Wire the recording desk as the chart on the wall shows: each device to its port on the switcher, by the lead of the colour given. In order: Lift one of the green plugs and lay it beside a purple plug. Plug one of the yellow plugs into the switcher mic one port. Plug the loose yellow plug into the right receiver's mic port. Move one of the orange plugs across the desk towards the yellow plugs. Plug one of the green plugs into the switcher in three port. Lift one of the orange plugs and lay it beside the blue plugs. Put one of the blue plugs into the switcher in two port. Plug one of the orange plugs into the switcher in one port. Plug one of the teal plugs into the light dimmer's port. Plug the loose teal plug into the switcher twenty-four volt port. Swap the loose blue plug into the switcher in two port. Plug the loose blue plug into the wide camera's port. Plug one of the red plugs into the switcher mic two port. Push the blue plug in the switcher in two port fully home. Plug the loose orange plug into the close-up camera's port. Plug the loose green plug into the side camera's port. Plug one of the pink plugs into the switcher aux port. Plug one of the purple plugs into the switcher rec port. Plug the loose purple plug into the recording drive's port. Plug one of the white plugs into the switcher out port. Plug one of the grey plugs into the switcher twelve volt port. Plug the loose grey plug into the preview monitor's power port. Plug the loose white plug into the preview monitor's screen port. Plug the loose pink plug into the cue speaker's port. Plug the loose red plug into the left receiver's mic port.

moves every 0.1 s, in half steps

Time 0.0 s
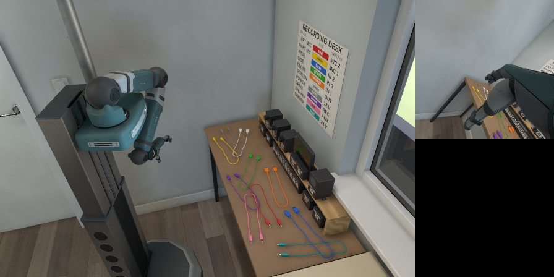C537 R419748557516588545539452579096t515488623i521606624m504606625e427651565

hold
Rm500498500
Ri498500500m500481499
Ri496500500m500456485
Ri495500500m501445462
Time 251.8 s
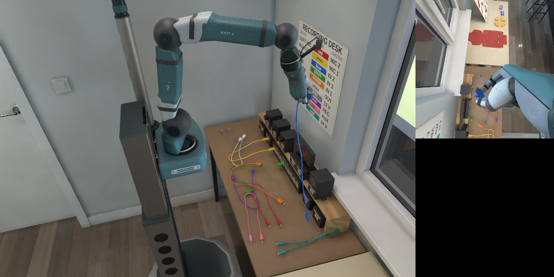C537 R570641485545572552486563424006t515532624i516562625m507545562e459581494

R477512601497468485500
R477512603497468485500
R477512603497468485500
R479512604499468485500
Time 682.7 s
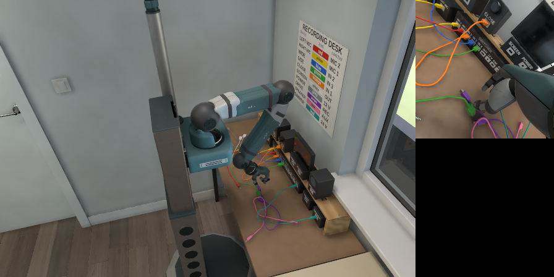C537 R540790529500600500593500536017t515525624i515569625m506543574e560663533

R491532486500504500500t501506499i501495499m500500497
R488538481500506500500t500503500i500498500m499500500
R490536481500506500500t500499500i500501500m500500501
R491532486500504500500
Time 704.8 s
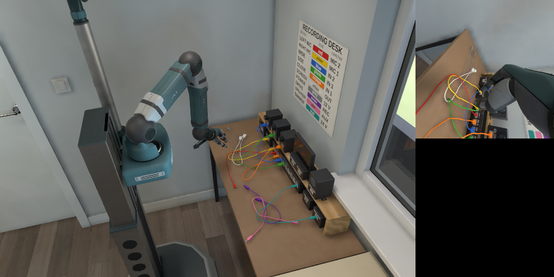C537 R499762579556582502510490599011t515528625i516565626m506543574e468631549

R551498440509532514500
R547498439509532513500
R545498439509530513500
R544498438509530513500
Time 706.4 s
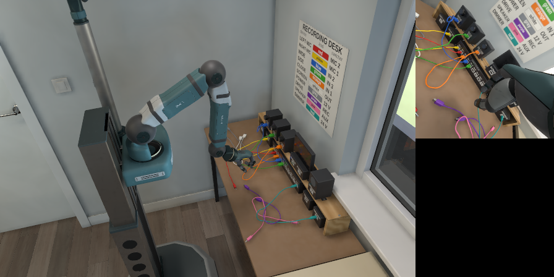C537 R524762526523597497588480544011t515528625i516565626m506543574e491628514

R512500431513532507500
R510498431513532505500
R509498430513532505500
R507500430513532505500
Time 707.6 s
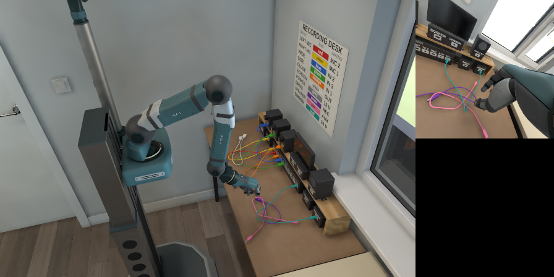C537 R524763486518597514595486472011t515528625i516565626m506543574e496628484

R485522435514532501500
R482526436512532501500
R480532436512532501500
R480540438513532499500
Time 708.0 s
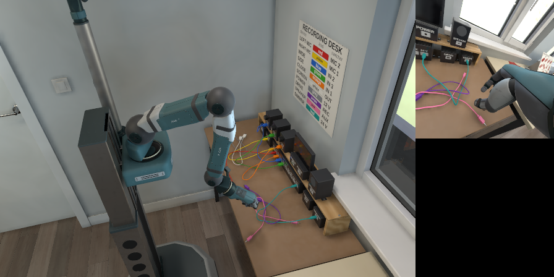C537 R521769473522596519586491449011t515528625i516565626m506543574e497634473

R476548437515534499500
R474554436515534499500
R473560434515536497500
R470562435513536497500
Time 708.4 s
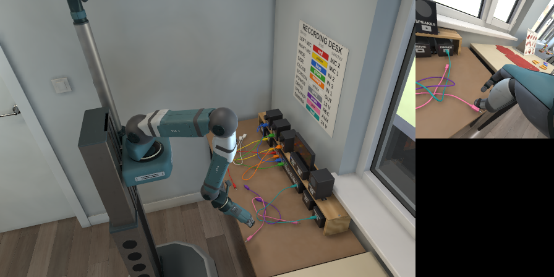C537 R516781461528593524570497428011t515528625i516565626m506543574e498646461

R474564444511530496500
R480562456509522498500
R488552474504514499500
R495538488
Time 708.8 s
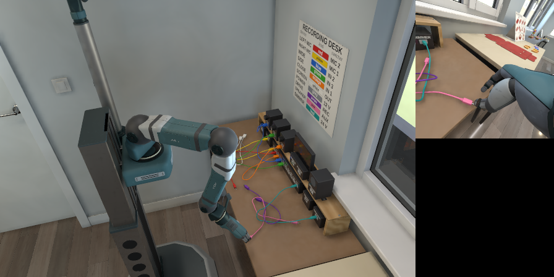C537 R513793454533591524559500419011t515528625i516565626m506543574e497660453

R497520495
hold
R500500498
hold
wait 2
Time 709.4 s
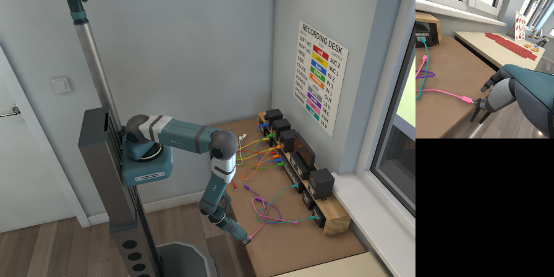C537 R513794453533591524559500419011t515528625i516565626m506543574e497663452

hold
R510510511500496500500t500502500i500498500
R518520521500492500500
R521524524500492500500
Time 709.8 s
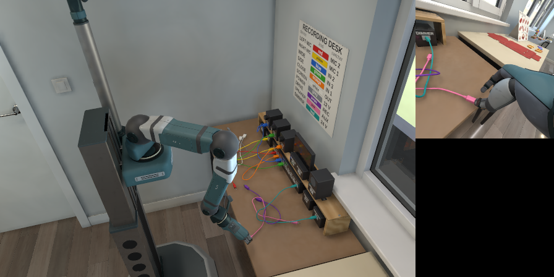C537 R515797456532591525561500421009t515530625i516564626m506543574e498664454

R520524521500492500500
R515522516500494500500
R510520511500496500500
R505518505
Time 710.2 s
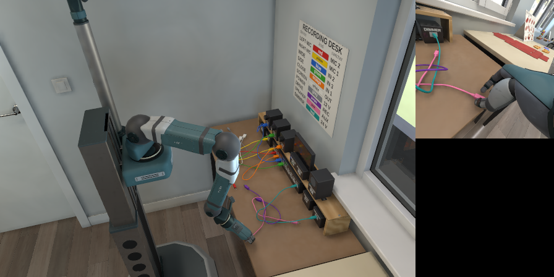C537 R518802459531591526564500424009t515530625i516564626m506543574e499669457

R503516503
hold
R500502500
Rt500505500i500494500
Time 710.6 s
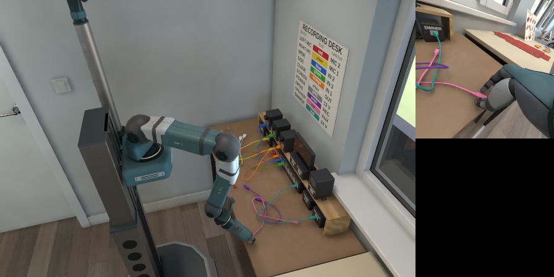C537 R518803459531591526565500424008t516531624i516563626m506543574e499670458

hold
Ri500494500
Rt499506500i501494500
Rt499503499i500497499
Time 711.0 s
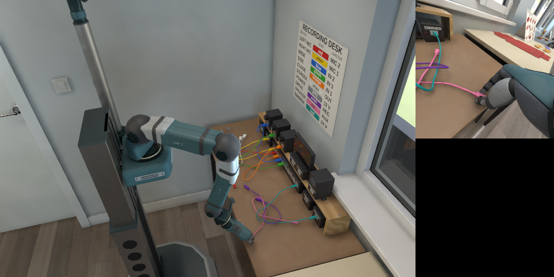C537 R518803459531591527565500424002t516534625i516558627m506543574e499670458

Rt500506498i501494498m500500498
R500504498m500500497
Rt500508498i501493498m500500497
Rm500500497
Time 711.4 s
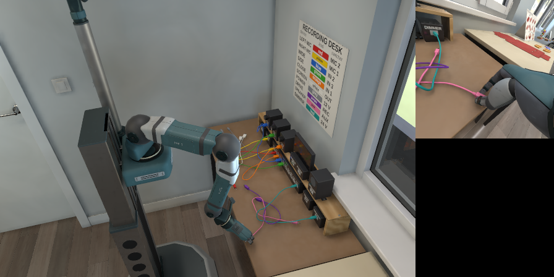C537 R518803459531591527565500424002t516534625i516557626m506543571e499670458

Rt499508498m500500497
hold
R502502499495494503500m500500497
R504502499489484510500
R506502499484476515500
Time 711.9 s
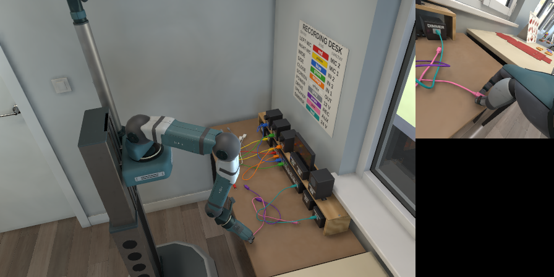C537 R518803459527593525568500427002t517534625i516556626m506544568e500669458

R504502501482472516500
R504502501482472516500
R504502501482472514500
R503502503483470512500
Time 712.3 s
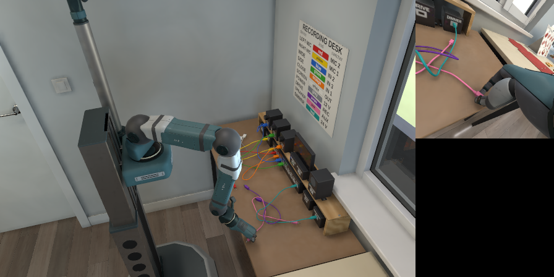C537 R519803459512598516582500442001t518534625i516556626m506544567e500665459

R501502502481470512500
R501504502481470512500
R501504504481470510500
R501504506482470508500
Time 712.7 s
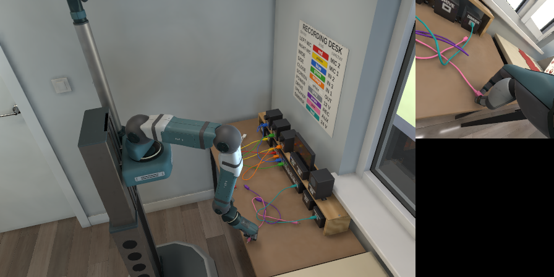C537 R519803459503600505592499461001t517534625i516557626m506544567e500663461

R501504506482470508500
R499504506480470507500
R499504506480470506500
R499504506478470505500
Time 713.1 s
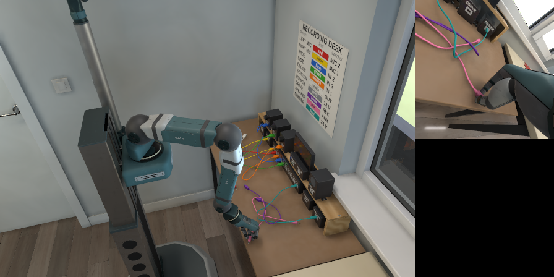C537 R519803460499600491598499481001t517535625i516557626m506544567e501663463

R499506506479468503500
R497506505479470503500t497507498m500501499
R497506505477470501500
R497506505478470499500
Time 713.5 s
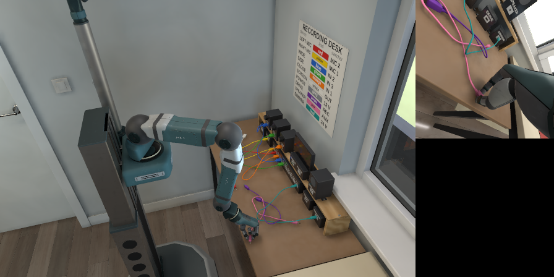C537 R519803460501597475600499503001t516535625i516557626m506544566e502664465

R499506506478472499500
R501506506476472498500
R501506504476472496500
R501506504475474494500
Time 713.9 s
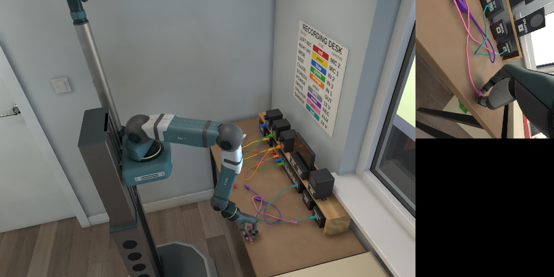C537 R519803460510591460597500524001t514534625i516557626m506545566e502667467

R501506506475474492500
R501506506473474492500
R501506506473476492500t502508498
R499508506474478490500
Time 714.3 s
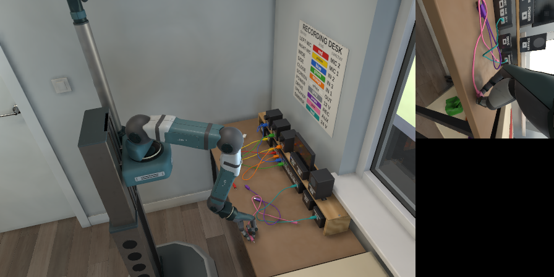C537 R520803461522583448592500539002t514534625i516556626m506545566e503672469

R499508506473478485500
R499508506471480485500
R499508504471480485500
R499506504479486487500
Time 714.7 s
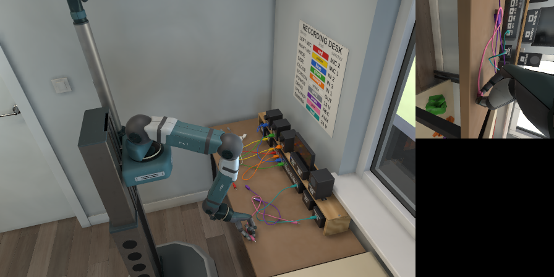C537 R521804462541566437584500554002t514534625i516556626m506545566e502681471

R500504502489494493500
hold
hold
hold
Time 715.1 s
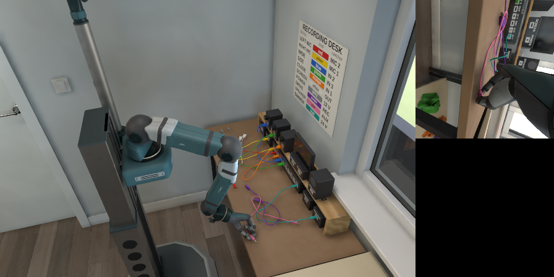C537 R521804462545562435582500557001t515535625i516556626m506545566e502684472

Rt502509497i501492497
Rt503515495i502486495
Rt504521493i504481493m500500499
Rm500500498
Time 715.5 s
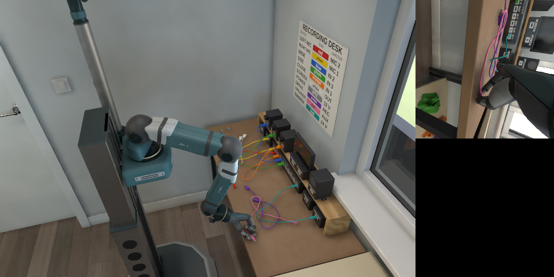C537 R521803462545561435582500557000t515535625i517556626m506545566e502684472

Ri502481492m500500497
R493510502t502520493
hold
Rt503515495i503486494
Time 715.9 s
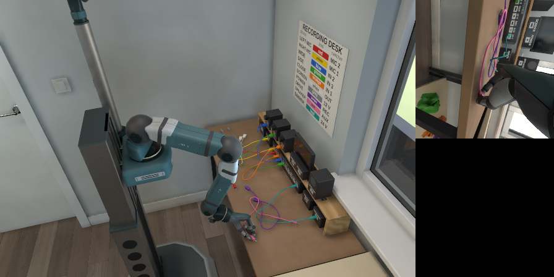C537 R521804462545562435582500557000t513535625i516556626m506545563e502684472

R498498500t503517494i503483493
R495482505500498500500t503519493i503481492
R490464514498496501500t502517494i503482493
R485458536495488503500t501511497i502488496m500501499
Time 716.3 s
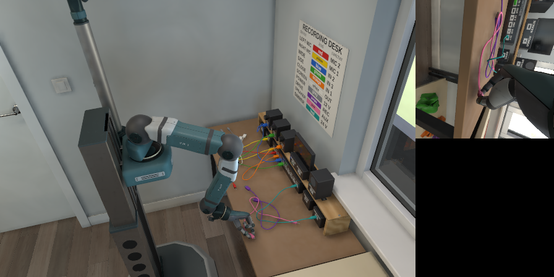C537 R519800463545561435582501558000t513535625i516556626m506545563e503681473

R480462557493480504500t501509497i502490496
R478468567492476506500t501510497i502488496
R477470571490474508500t502513496i503487495
R479470571490472506500t502515495i502486495
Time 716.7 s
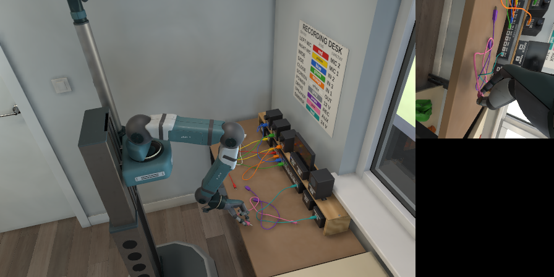C537 R515793476553560440571508570002t512534625i517556626m506546562e505674483

R481468571490470506500t502517495i502484494
R488464569488470505500t503519494i503482493
R494458567488470507500t504520493i504480492
R504450563488472507500
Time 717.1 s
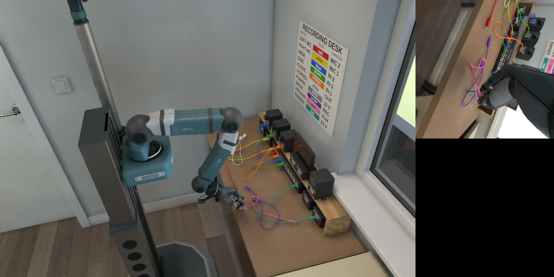C537 R513785491562558448553517583000t510536624i520555626m506546562e505666497

R511444558488474505500t505517494i499484493
R518438552486476505500t505512497i502488495
R523436549486476507500t505509498i502490497
R526436547486476507500
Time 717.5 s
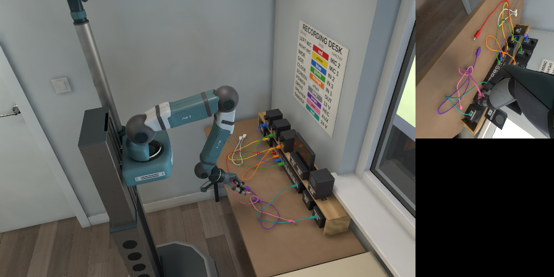C537 R517772502569556454536528589001t509535624i516556626m506546562e501648507

R526436547486478505500t504512497i502488496
R524434545486478505500t504514496i502486495
R523430541486480505500t504516495i502484494
R521426534486482505500t505517494i503483492
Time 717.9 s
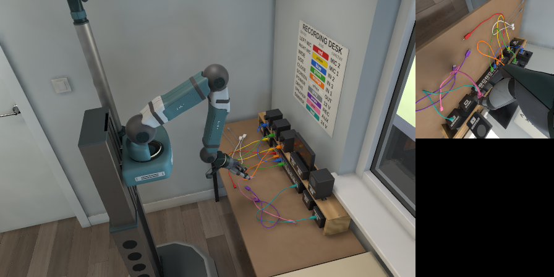C537 R522758512574554460521538590001t510535624i516555626m506546562e492628511

R518422529486482505500t505519493i504481491
R514420520485484505500t504514496i502487495
R509418513485484505500t503510497i502491497
R509416506486486505500
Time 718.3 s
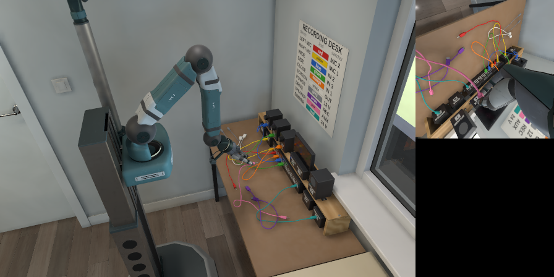C537 R525741517577553464508548587001t510535624i516555626m506546562e479608509

R505416503486488505500t503511497i502490496
R506414501486488505500t504513496i502488495
R504416499486488505500t503510498i501491497
R505416497486488505500t503512497i501489496
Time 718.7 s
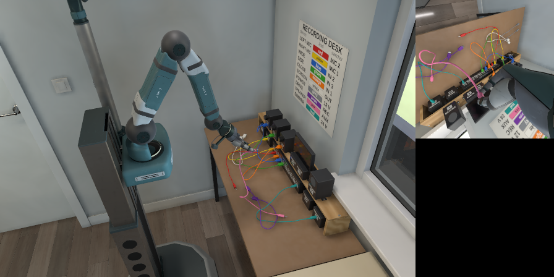C537 R526723517578552466498557582001t510535624i517556626m506546562e461593503

R507416498486488505500t504514496i502487495
R506416499487488503500t504515495i502484494
R506420499489488504500t504517494i502483493
R506434499491490504500t504518493i502481492
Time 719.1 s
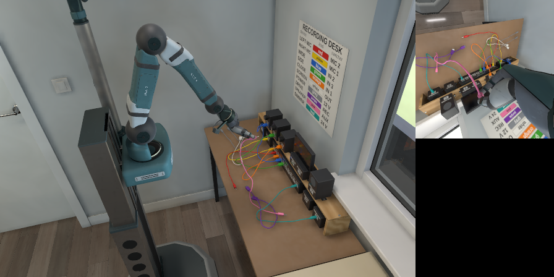C537 R527705518580551468489564576000t510536624i516556626m506546562e443585497

R505452497493494504500t505519493i504480491
R503476497t505513496i503485494
R502492499t504509498i502490497
hold
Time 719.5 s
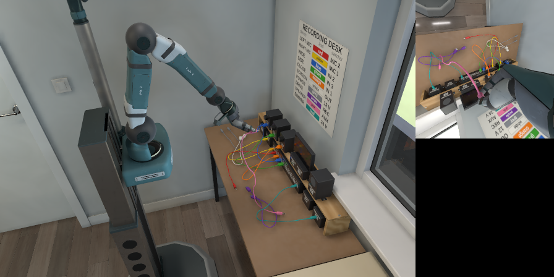C537 R527699517580552469486566574001t510535624i517556626m506546562e438584495

hold
hold
hold
hold
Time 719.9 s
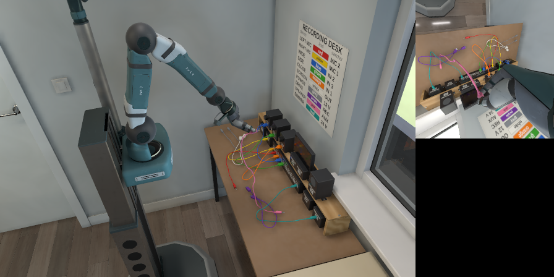C537 R527699517580552469486566574001t510535624i517556626m506546562e438584495

hold
hold
hold
hold
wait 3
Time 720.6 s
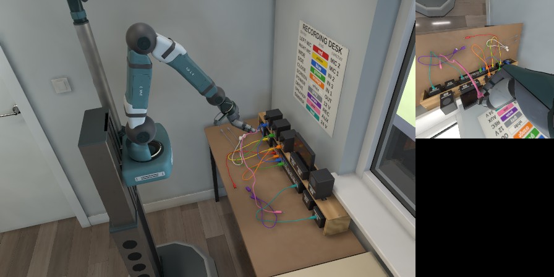C537 R527699517580552469486566574001t510535624i517556626m506546562e438584495

R497478503500498500500
R494454507500496500500
R492440508
R492438508500496500500
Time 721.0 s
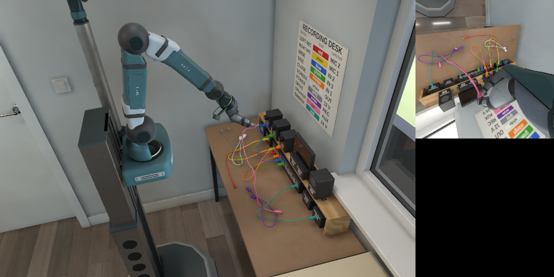C537 R526691519580551470485566573001t510535624i517556626m506546562e431582493

R494438509
R494438509500496500500
R494438509
R494436507500498500500
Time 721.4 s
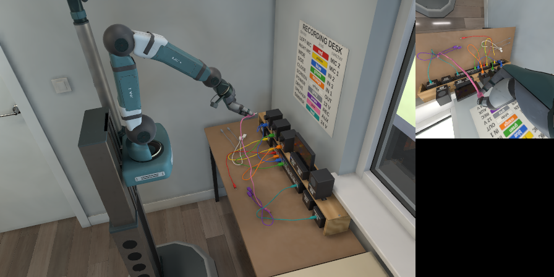C537 R525678521581551472483566573001t510535624i517556626m506546562e421582489

R497436505
R498434501
R499434498
R501434494
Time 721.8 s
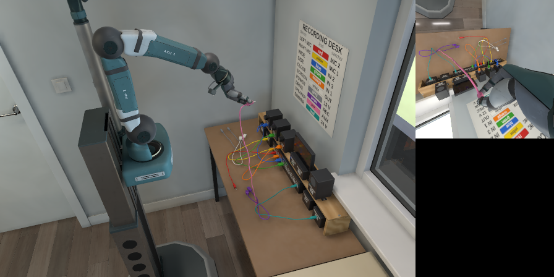C537 R524664521581551473482566573001t511535624i517556626m506546562e413582486

R504434491500502500500
R507436487500504500500
R508434485500504500500
R508436483500504500500
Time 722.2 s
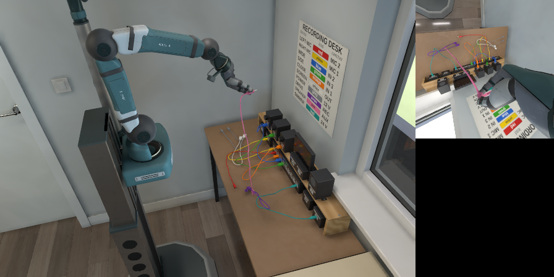C537 R525650519581551471484566573001t511535624i517556626m506546562e409582485

R508446485500504500500
R505460489500504500500
R504478493
hold
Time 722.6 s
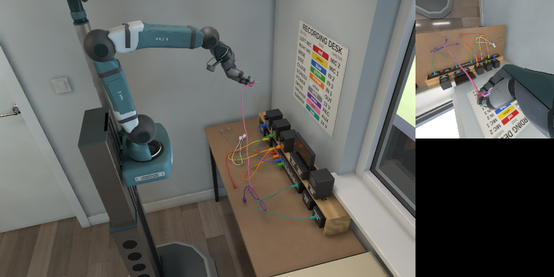C537 R525641517580551470486566574001t511535624i517556626m506546562e407583484

hold
hold
hold
hold
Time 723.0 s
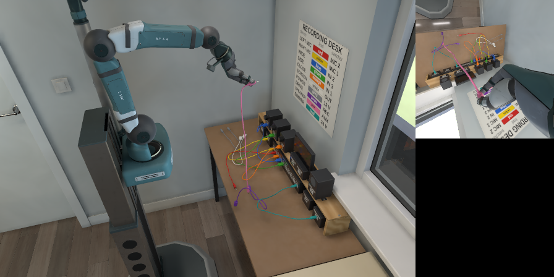C537 R526641517580551469486566574001t511535624i517556626m506546562e407583484

hold
hold
hold
hold
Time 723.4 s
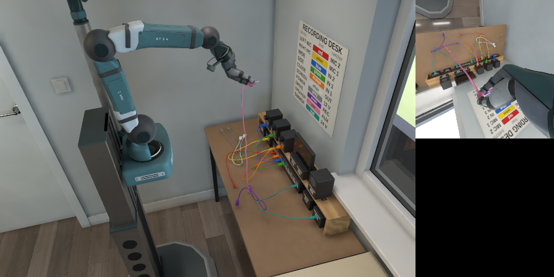C537 R526641517580551469486566574001t511535624i517556626m506546562e407583484

hold
hold
hold
hold
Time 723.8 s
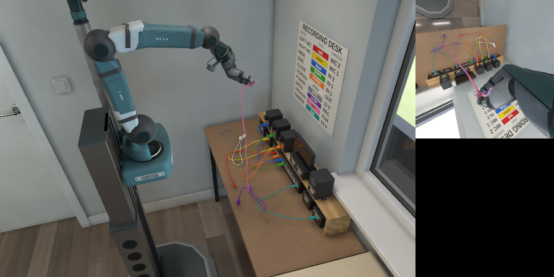C537 R526641517580551469486566574001t511535624i517556626m506546562e407583484

hold
hold
hold
hold
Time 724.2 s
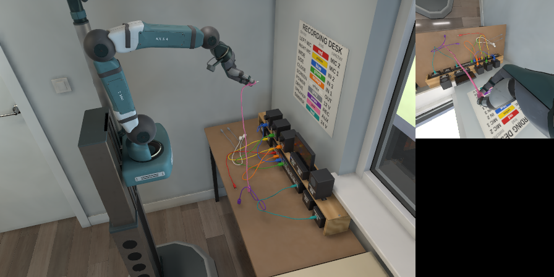C537 R526641517580551469486566574001t511535624i517556626m506546562e407583484

hold
hold
hold
hold
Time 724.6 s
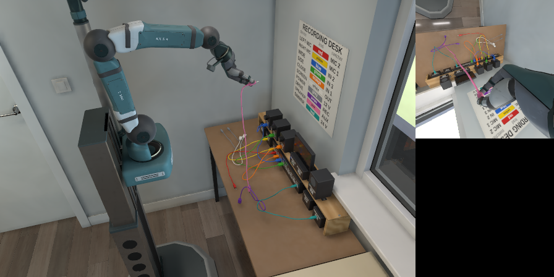C537 R526641517580551469486566574001t511535624i517556626m506546562e407583484

hold
hold
hold
hold
